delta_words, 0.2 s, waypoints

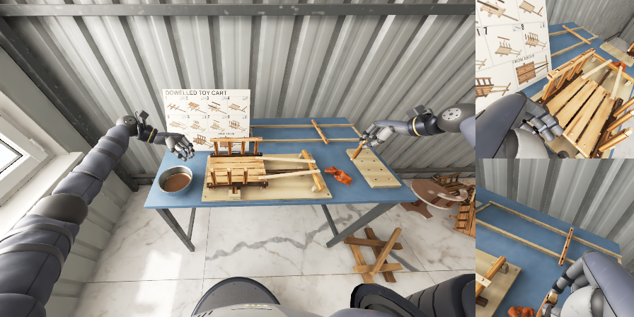R 479 399 453, -34 94 0, -2 0 100, 0, tips 15 37 124, 16 57 125, 7 45 63, -10 43 56, -22 42 51. L -198 448 438, 58 60 -55, -57 -17 -80, 20, tips 15 -29 124, 21 -64 126, 4 -64 125, -12 -65 122, -28 -67 110. Base. Camera 587, 0 73 69, 100 0 0

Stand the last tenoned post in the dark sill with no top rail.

R left 54 up 7 tipaway 0t501511497i502490496m500500500r500501500l501499500 L left 1 open 1t500501501i500501500m500500500l500500500 B500500500
